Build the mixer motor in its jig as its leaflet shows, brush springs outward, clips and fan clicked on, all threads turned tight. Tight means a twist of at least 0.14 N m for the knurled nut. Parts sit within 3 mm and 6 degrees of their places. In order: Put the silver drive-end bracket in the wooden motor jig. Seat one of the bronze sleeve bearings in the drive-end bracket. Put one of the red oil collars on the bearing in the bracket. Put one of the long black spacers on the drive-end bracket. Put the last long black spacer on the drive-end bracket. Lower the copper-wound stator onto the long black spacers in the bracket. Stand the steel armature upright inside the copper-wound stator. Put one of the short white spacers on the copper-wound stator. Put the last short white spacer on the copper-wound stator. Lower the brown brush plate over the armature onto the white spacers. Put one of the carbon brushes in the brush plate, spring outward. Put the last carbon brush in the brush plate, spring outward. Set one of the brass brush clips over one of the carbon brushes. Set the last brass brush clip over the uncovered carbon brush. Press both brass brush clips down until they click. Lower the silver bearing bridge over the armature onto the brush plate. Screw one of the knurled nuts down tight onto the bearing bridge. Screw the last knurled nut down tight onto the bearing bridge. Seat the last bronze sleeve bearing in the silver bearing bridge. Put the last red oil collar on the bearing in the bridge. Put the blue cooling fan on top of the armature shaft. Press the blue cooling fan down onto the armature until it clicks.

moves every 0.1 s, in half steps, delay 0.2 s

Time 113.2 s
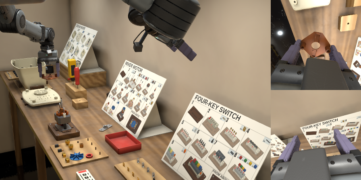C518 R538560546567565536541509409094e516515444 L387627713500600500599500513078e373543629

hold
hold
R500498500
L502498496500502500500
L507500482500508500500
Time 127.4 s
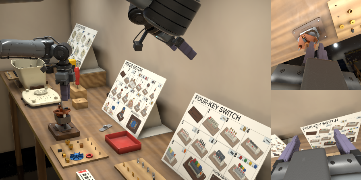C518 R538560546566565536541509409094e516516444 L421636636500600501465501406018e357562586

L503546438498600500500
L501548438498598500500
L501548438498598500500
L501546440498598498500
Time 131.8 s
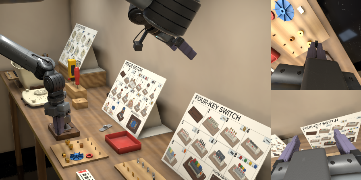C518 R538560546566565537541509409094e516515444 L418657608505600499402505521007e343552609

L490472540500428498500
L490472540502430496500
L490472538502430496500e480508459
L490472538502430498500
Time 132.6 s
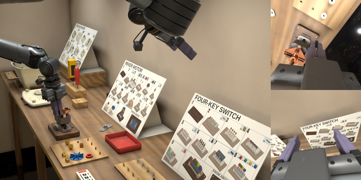C518 R538560546566565537541509409094e516516444 L413644626507599508438510422007e335554593

L488472539504430500500
L488472539504430500500
L488472539504430500500
L488474539504430500500
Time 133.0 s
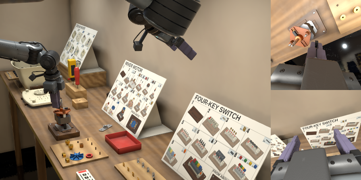C518 R538560546566565536541509409094e516516444 L411638635502599513487513402007e339558583

L488486535504436500500
L491504530504446502500
L493536518502468502500
L498560506
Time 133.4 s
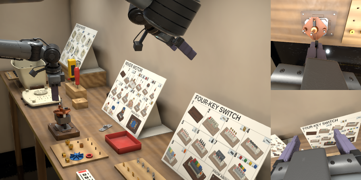C518 R538560546567565536541509409094e516516444 L408634643495599514537515408007e345560580

L500554500
L500534500
L500516500
hold
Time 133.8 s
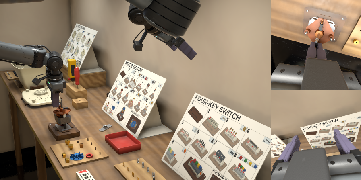C518 R538560546566565536541509409094e516516444 L407645644492599514545516412007e345559585

hold
L500500500
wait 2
L502502500
L504504500
L502504500
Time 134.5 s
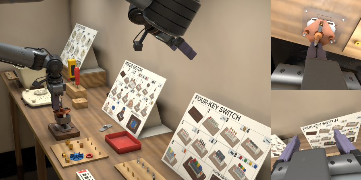C518 R538560546566565536541509409094e516516444 L407646644493599514545516412007e345559586

L500504498
L500504496
hold
L502502500496500498500
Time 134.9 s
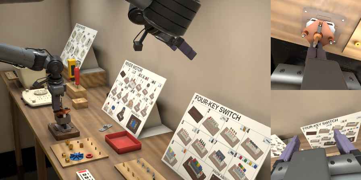C518 R538560546566565536541509409094e516516444 L408647644493599514545516412007e346559586

L500504500492500496500
L500504502490500494500
L498504502488498495500
L500502502488500495500
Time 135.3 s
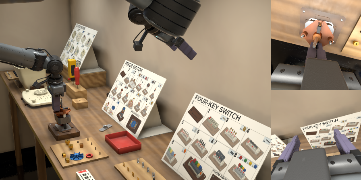C518 R538560546566565536541509409094e516516444 L408648644496599509545510411007e348560584

L502502500490500496500
hold
hold
L498500500500500500510
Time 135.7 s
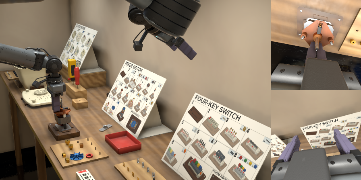C518 R538560546567565536541509409094e516516444 L408649644499600502546503411007e353562582

L498500500500500500506
L500500500
hold
L500498502
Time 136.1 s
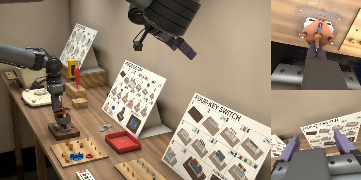C518 R538560546566565536541509409094e516516444 L408649644499600502546503411017e353562582

L500484502
L500466500
L502450498
L502442496
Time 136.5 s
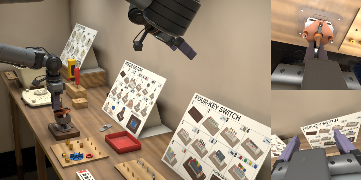C518 R538560546566565536541509409094e516516444 L408645644499600503546503411013e354562580

L505446484
L510462466
L519498443498500500500
L526534425498502500516
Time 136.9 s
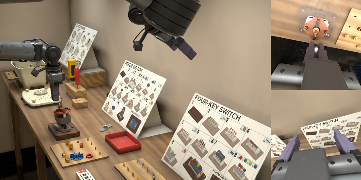C518 R538560546566565536541509409094e516516444 L409634640499600503546503411013e357562572

L526552415
L526556415
L526556413498500498500
L528556415
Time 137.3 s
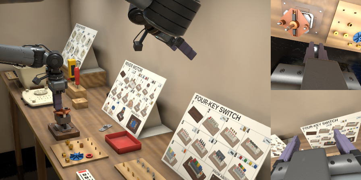C518 R538560546566565536541509409094e516516444 L415643623498600502545502411015e347561572

L528556413
L528554415500502498500
L528554415498502498500
L526552419
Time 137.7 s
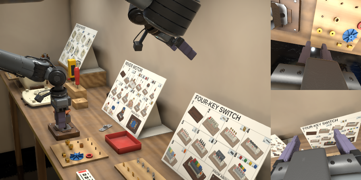C518 R538560546567565536541509409094e516516444 L421656604499600501545501411029e346560576

L526546425
L521540437
L514528457
L509518472
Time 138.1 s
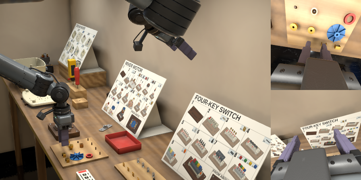C518 R538560546567565536541509409094e516516444 L426667586500600501544501410029e351562575

L505508488
hold
L500500500
hold
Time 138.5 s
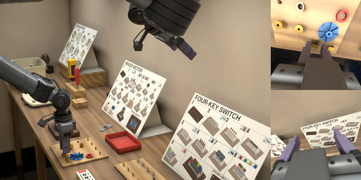C518 R538560546566565536541509409094e516516444 L427669584500600501544500410029e354562575

hold
L498510500
L498518500500502500500
L500520500
L502518500
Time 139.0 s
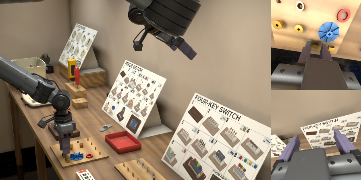C518 R538560546566565536541509409094e516516444 L427671583500600500544500410029e355562575

hold
hold
hold
L498500500500500500479
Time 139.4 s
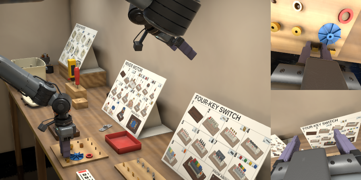C518 R538560546566565536541509409094e516516444 L427673583500600500544500410029e356562575

hold
L500500500
hold
hold
hold
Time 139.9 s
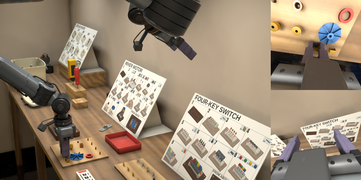C518 R538560546566565536541509409094e516516444 L427673583500600500544500410016e356562575

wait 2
L500484502
L500468506
L497456528
L496450552502498500500
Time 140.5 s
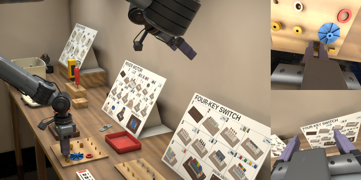C518 R538560546566565536541509409094e516516444 L427668584500600500544500410016e354562575

L491446574502498502500
L490446586504500502500
L490448592504500502500
L490448592504498502500
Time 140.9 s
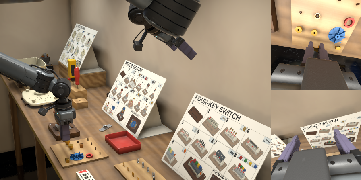C518 R538560546566565537541509409094e516516444 L425656601499600503544503410016e349561577

L492446590504498502500
L492446592504498504500
L490446592
L490448590504498502500
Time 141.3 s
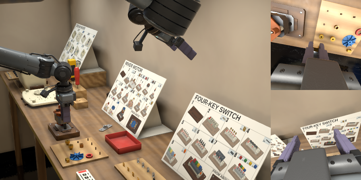C518 R538560546566565537541509409094e516516444 L423646619497600505545506411016e350561577

L492448590506498502500
L492450590
L492476586504500502500
L492510574
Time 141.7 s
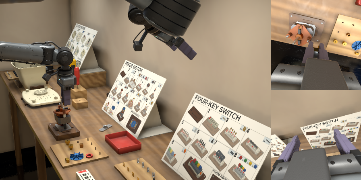C518 R538560546567565537541509409094e516516444 L421634642496600508546508412016e356562579

L494540546502500502500
L497560516
L498554500
L500534500
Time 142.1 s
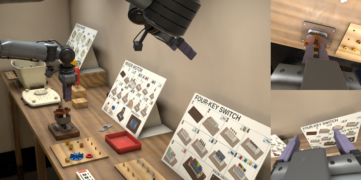C518 R538560546567565536541509409094e516516444 L420642650495599508546510412016e359562588

L500516500
hold
L500502498
hold
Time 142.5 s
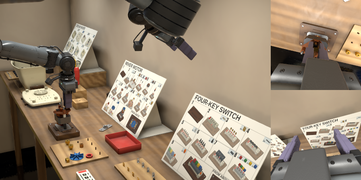C518 R538560546566565536541509409094e516516444 L420646650495599509546510412016e359561590

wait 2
L500502500500498500500
hold
L500504500
L500504502
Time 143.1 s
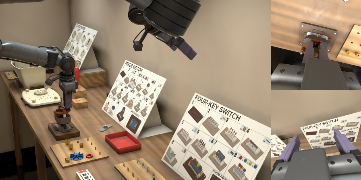C518 R538560546566565536541509409094e516516444 L420647650495599509547510412016e359561590

L498502504
hold
L500502502498500500500
L500504500496500498500
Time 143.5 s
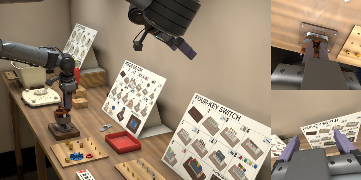C518 R538560546566565536541509409094e516516444 L420647650495599509547510412016e359561591

L502504500494500496500
L500504498492500498500
L500502500492500498500
L500502500494500498500
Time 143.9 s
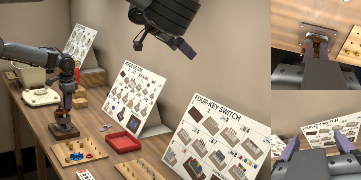C518 R538560546566565536541509409094e516516444 L420648650497600505547506412016e362562590

L498502498496500498500
hold
L500500500
hold
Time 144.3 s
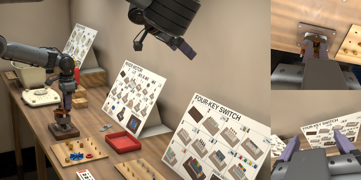C518 R538560546566565536541509409094e516516444 L420648650498600501547502412016e363562590

L500500500500500500510
L500500500500500500506
hold
hold
L500498500
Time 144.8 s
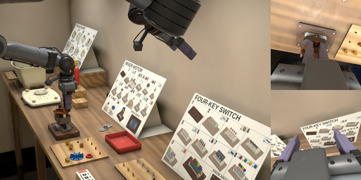C518 R538560546566565536541509409094e516516444 L420648650498600501547502412017e363562590

L500484500
L500468500
L502450500
L500440496
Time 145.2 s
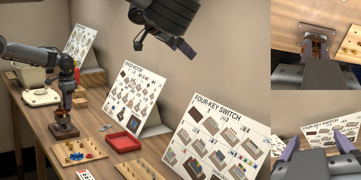C518 R538560546566565536541509409094e516516444 L420646650498600501547502412022e363562588

L503444476
L504462450
L510494424
L512522408500502500507
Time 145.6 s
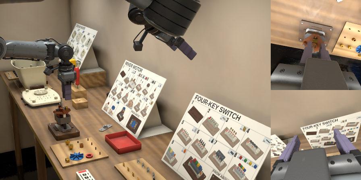C518 R538560546566565537541509409094e516516444 L420634647499600502547502412022e364563579

L511540404
L510546406
L512548408
L512550408498502498500
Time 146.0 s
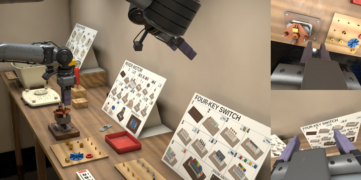C518 R538560546566565536541509409094e516516444 L423640624498600502546502411029e354562574

L510550406
L510548406
L512548408
L514548409498502498500
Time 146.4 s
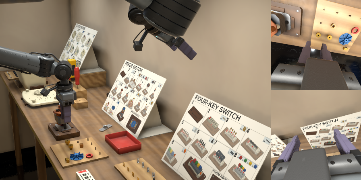C518 R538560546566565536541509409094e516516444 L425650606499600501545501411029e348561576

L512548408
L510548410
L510542418
L509534432
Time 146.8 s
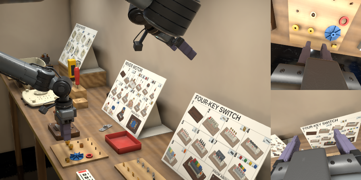C518 R538560546567565536541509409094e516516444 L428661586499600500545501411029e351561576

L508524450
L504516468500502500500
L503508486
hold
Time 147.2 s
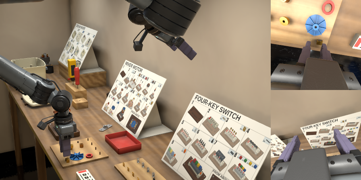C518 R538560546567565536541509409094e516516444 L430668572500600501544501410029e355562574

hold
hold
L500510500
L500520500
